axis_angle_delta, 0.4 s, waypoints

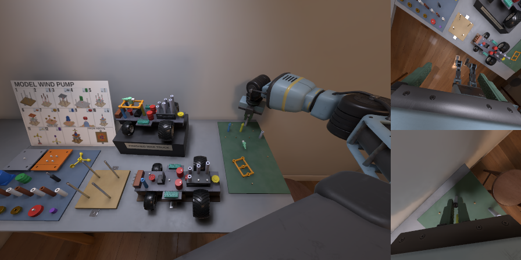R 625 -481 61, 14 -16 -98, -76 -65 0, 10. L 367 225 464, 0 0 -100, 0 -100 0, 110. Base. Head -20 45. Camera 189 -28 536, 67 -24 -71, -34 -94 0

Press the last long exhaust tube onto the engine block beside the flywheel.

right position: -0.2 0.2 1.6; rotation: -0.94 0.34 0.04 0.5; gripper: 0.0
left position: 0.0 0.0 0.0
base: 0.0 0.0 0.0
